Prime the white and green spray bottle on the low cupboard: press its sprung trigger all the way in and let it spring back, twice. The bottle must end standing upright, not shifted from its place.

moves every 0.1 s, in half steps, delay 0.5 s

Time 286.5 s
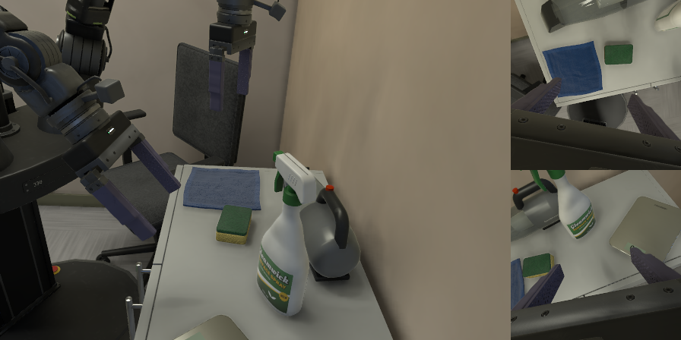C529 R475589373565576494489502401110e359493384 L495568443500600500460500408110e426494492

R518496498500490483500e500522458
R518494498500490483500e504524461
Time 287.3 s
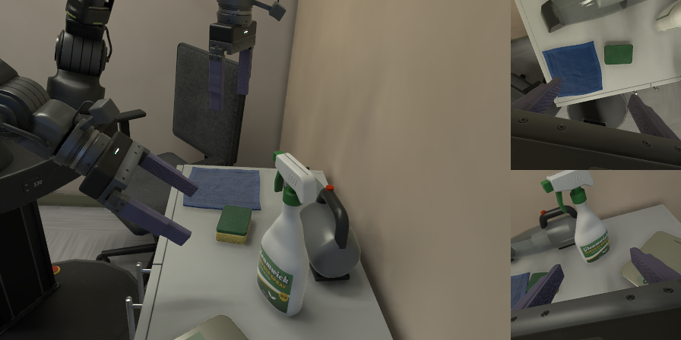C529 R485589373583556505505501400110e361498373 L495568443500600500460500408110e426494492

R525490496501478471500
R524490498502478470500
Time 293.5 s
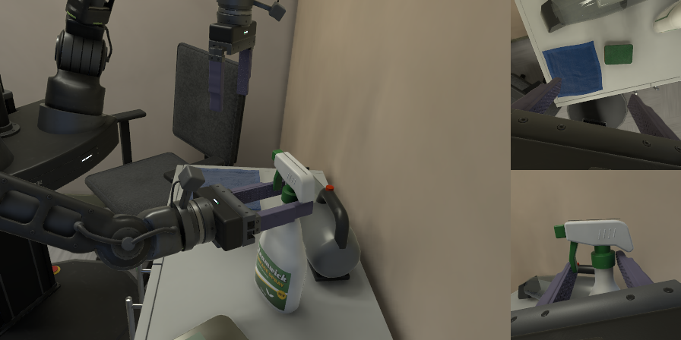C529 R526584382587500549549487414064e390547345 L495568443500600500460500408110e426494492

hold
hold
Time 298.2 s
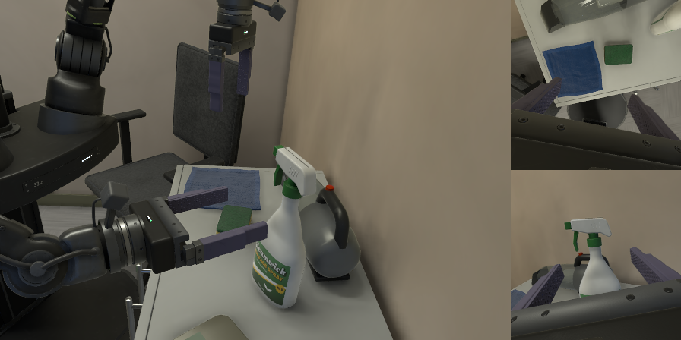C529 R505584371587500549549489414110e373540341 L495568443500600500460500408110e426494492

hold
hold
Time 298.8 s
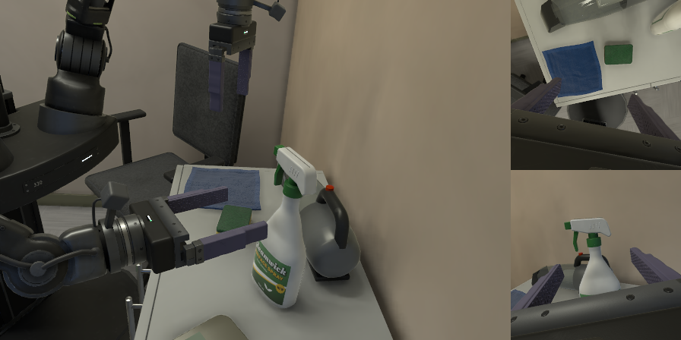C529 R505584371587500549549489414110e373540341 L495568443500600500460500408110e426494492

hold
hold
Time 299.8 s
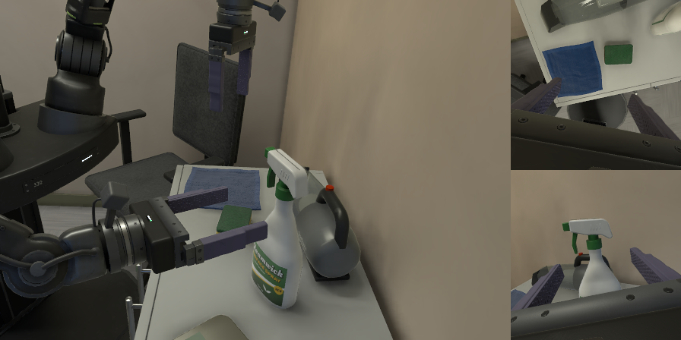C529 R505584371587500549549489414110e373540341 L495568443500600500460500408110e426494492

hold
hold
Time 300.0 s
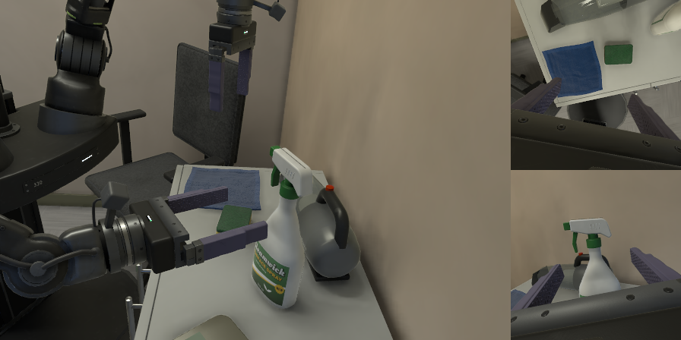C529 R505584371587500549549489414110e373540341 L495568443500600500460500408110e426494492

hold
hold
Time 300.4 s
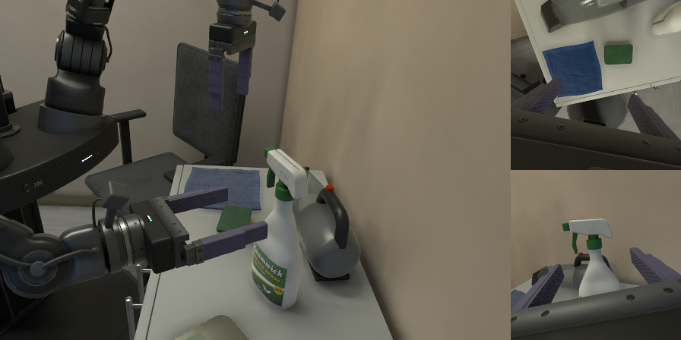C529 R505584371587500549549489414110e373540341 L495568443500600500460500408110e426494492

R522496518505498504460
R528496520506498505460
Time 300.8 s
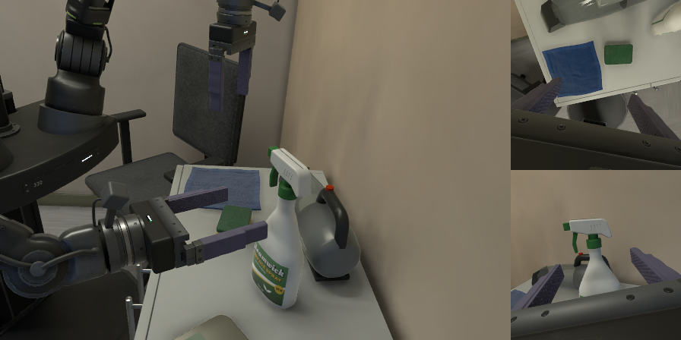C529 R505584371587500549549489414110e373540341 L495568443500600500460500408110e426494492

R528494520506498502464
R526496521506498502500
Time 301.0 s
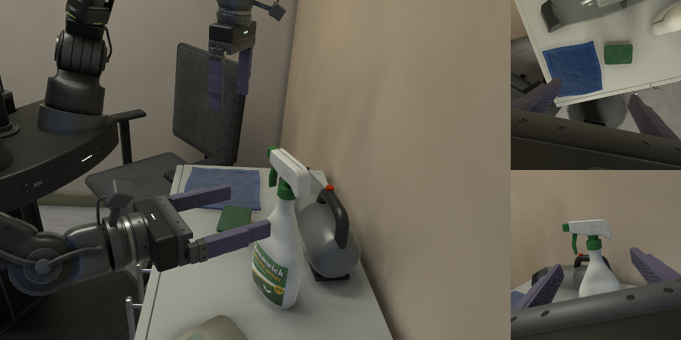C529 R507584372587500550549490414102e376540342 L495568443500600500460500408110e426494492

R523496516505498504500
R516496512
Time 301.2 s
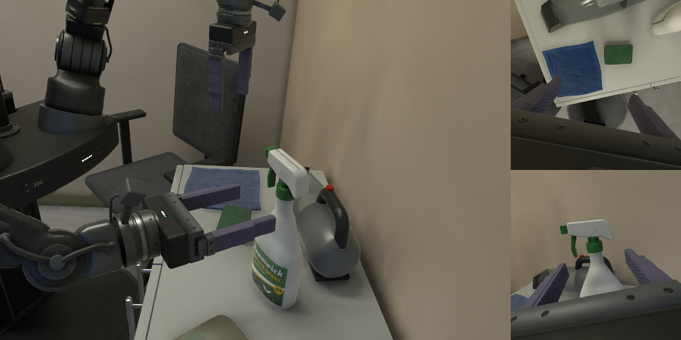C529 R511583374586500550550493414084e379541342 L495568443500600500460500408110e426494492

R507496507502500501500
hold
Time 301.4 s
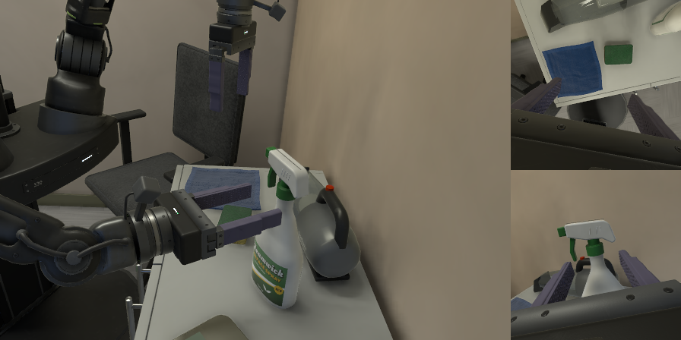C529 R514583376586500551551496414066e382542343 L495568443500600500460500408110e426494492

hold
hold
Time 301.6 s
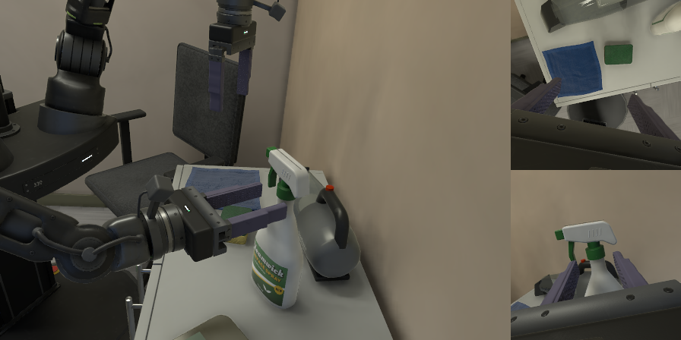C529 R516583378585500552552498415052e384542344 L495568443500600500460500408110e426494492

hold
hold
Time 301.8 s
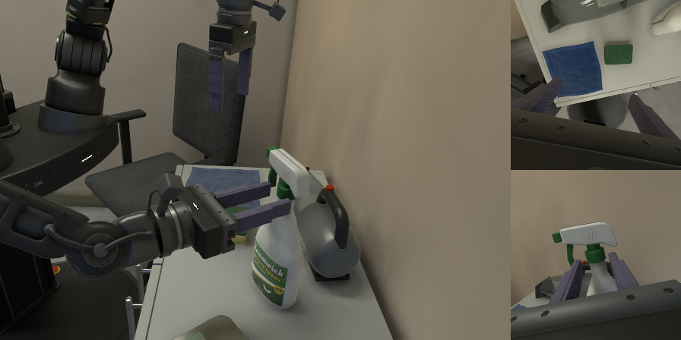C529 R519583379585500553553499415043e386543344 L495568443500600500460500408110e426494492

R515498511500502500500
R529500518e522518504
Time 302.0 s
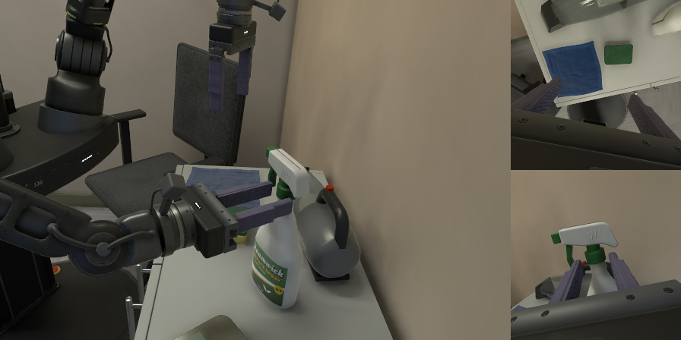C529 R519583379585500552552500415043e386542344 L495568443500600500460500408110e426494492

R529500521e524518505
R519498514
R510496507
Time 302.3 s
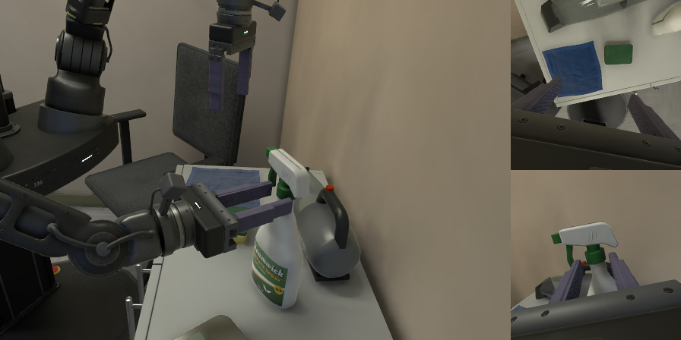C529 R519582379585500552552500415043e386542344 L495568443500600500460500408110e426494492

R502498504
hold
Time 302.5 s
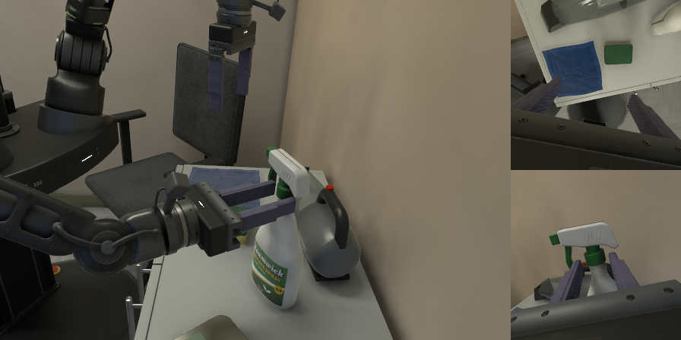C529 R522583381586500552552500414043e388544345 L495568443500600500460500408110e426494492

hold
R499498502500502500482
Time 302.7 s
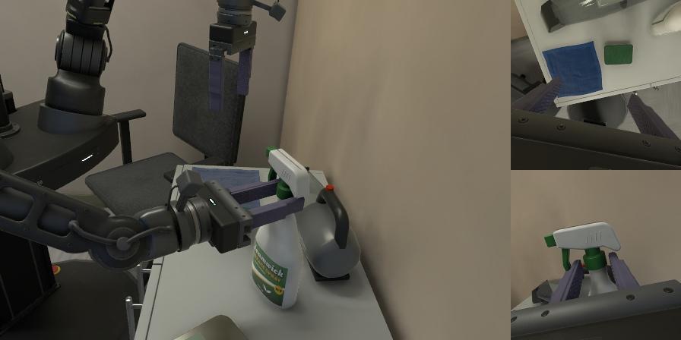C529 R524583383585500552552500415043e389545345 L495568443500600500460500408110e426494492

hold
hold
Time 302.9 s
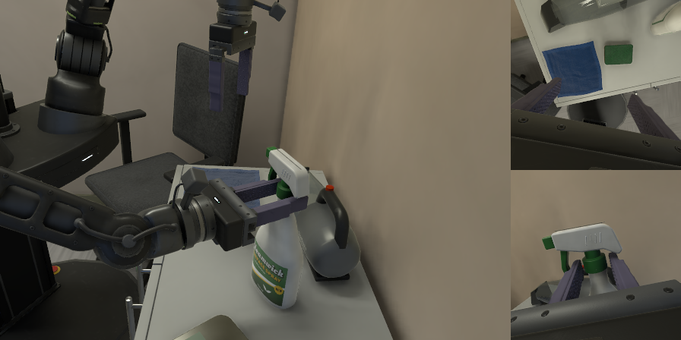C529 R525583383586500552552500414043e390545346 L495568443500600500460500408110e426494492

hold
hold
hold
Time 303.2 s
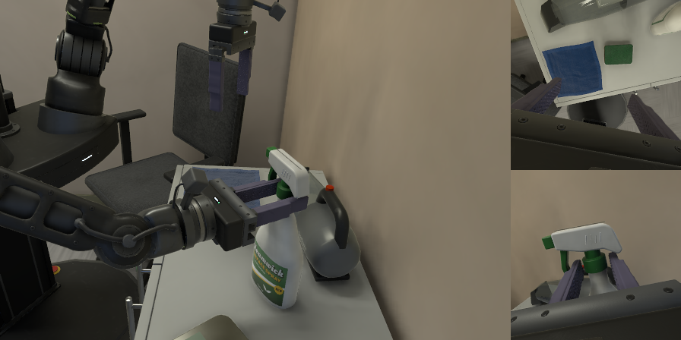C529 R525583383586500551551500414043e390545345 L495568443500600500460500408110e426494492

hold
R498498503498500499491
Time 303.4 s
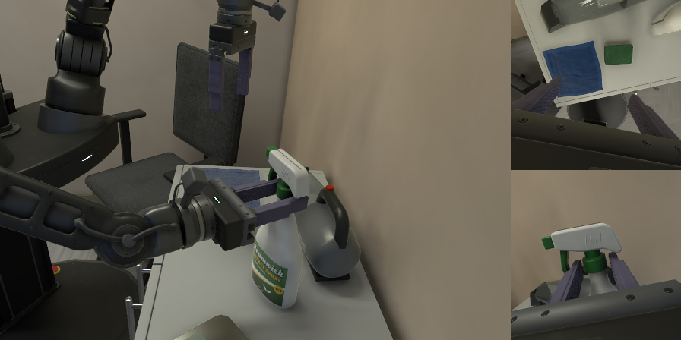C529 R525583383586500551551500414043e390545345 L495568443500600500460500408110e426494492

hold
hold
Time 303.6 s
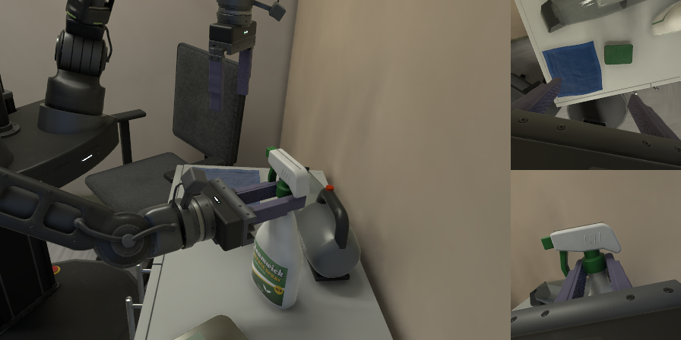C529 R525583383586500551551500414033e390545345 L495568443500600500460500408110e426494492

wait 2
R499492502
R497488500
R502486494
R507486490
R508490489501502498500
R507492487501504498500
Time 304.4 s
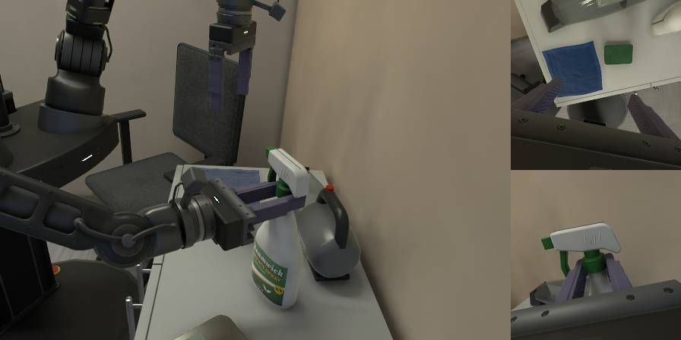C529 R525583383586500551551500414032e390545345 L495568443500600500460500408110e426494492

R503496492
R500500500
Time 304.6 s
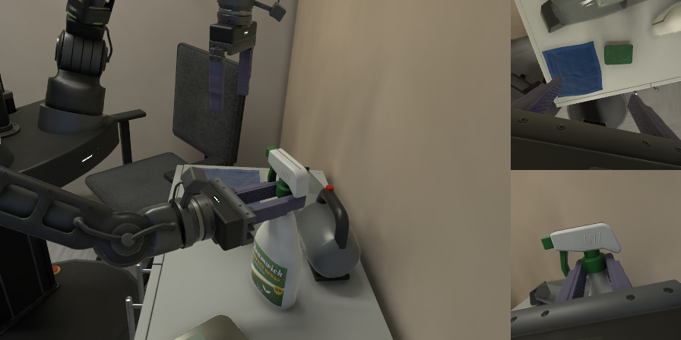C529 R525582382586501551551500414032e390545346 L495568443500600500460500408110e425494492

R500502503
R499500502
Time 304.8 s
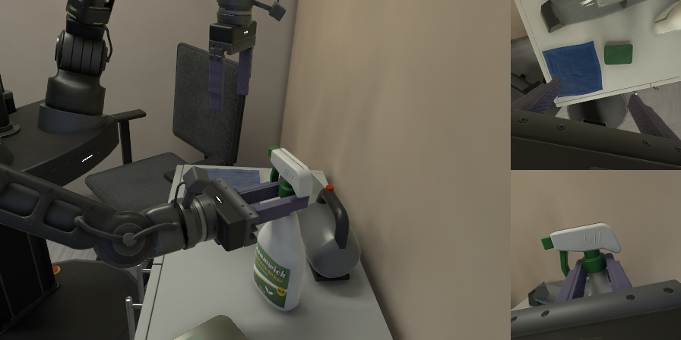C529 R526582381586500550550500414032e391545346 L495568443500600500460500408110e425494492

R498498503
hold
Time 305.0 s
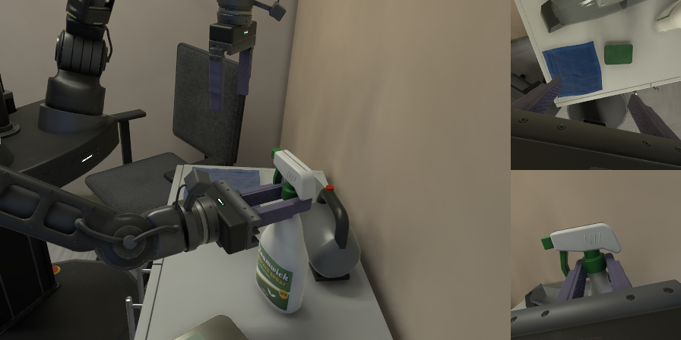C529 R527581380587500549549500413032e391545346 L495568443500600500460500408110e425494492

hold
R499500502500500500511
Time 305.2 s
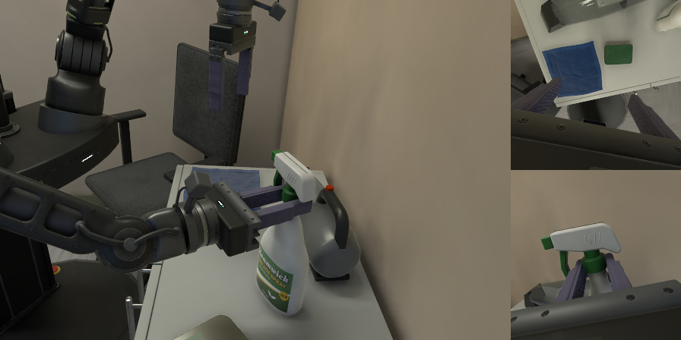C529 R527582380587500549549500413032e391546346 L495568443500600500460500408110e425494492

hold
hold
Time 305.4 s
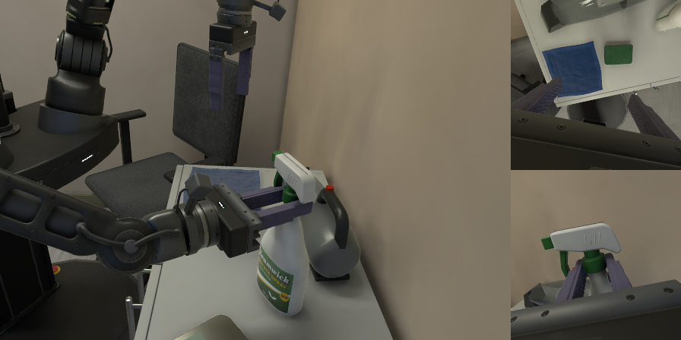C529 R527583379587500549549500413032e391546346 L495568443500600500460500408110e425494492

hold
hold
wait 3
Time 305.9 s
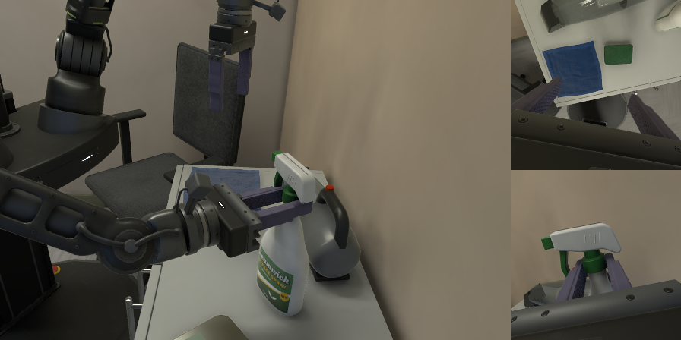C529 R527583380587500549549500413032e392546346 L495568443500600500460500408110e425494492

R486498495
R472498487
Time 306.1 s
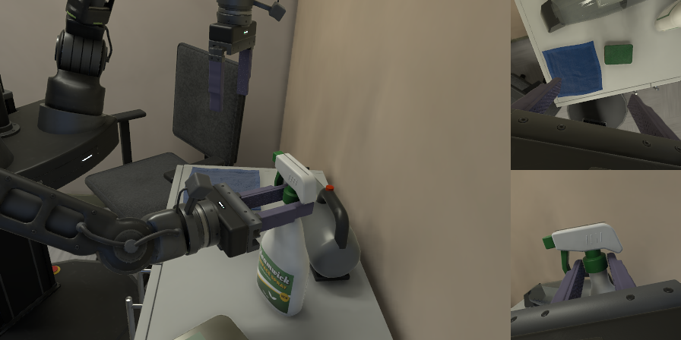C529 R527583380587500550550500413043e392546346 L495568443500600500460500408110e425494492

R460498481
R455498477
R471498486500500500500
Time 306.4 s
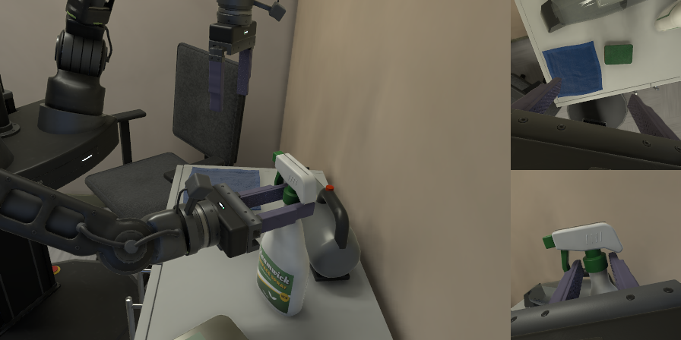C529 R527583380587500549549500413043e392546346 L495568443500600500460500408110e426494492

R490498497
hold
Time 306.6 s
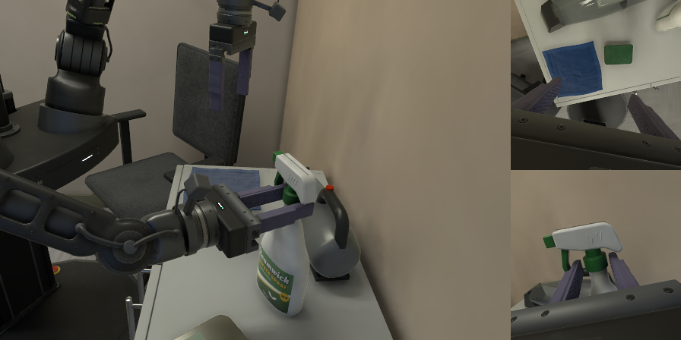C529 R525583379587500549549500413043e389545345 L495568443500600500460500408110e426494492

hold
R482498494500500500540e485500494
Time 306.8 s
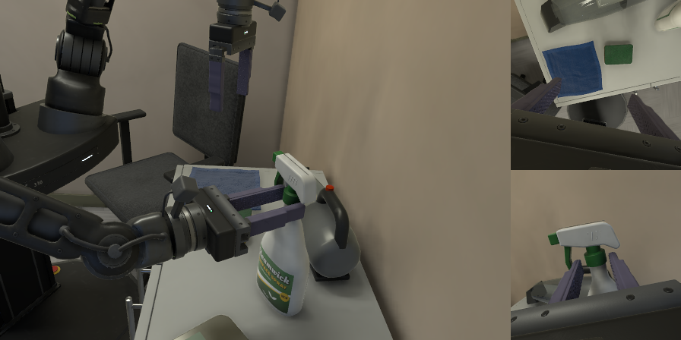C529 R522583377587500549549500413043e387544344 L495568443500600500460500408110e426494492

R463498483500500500540e471494492
R453498476500500500540e466488493
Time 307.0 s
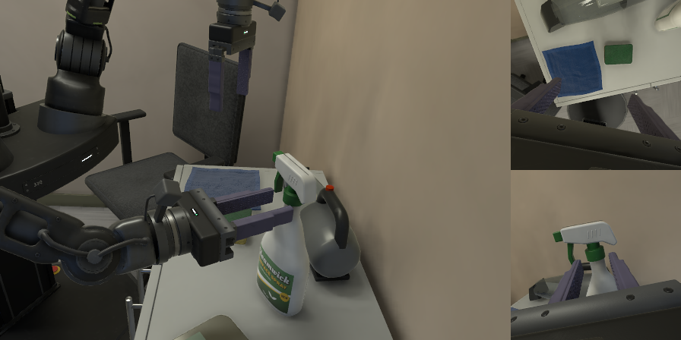C529 R518583375587500549549500413043e384543344 L495568443500600500460500408110e426494492

R453498476500500500540
R460498481500500500540
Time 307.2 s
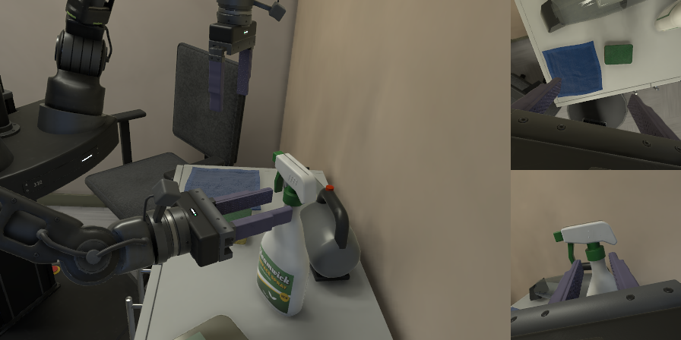C529 R518583375587500549549500413043e384543344 L495568443500600500460500408110e426494492

R469498485500498500540
R483498493500498500534
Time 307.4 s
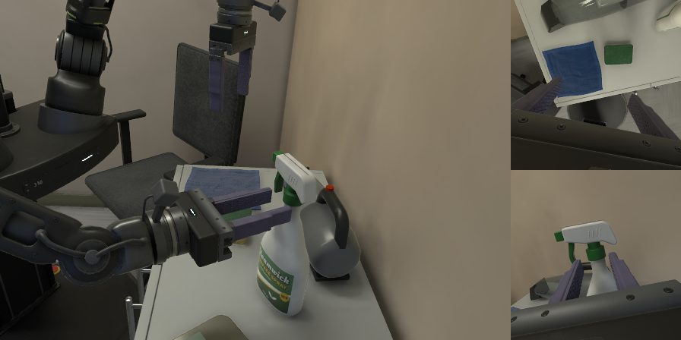C529 R516583373587500549549500413044e381542343 L495568443500600500460500408110e426494492

hold
hold
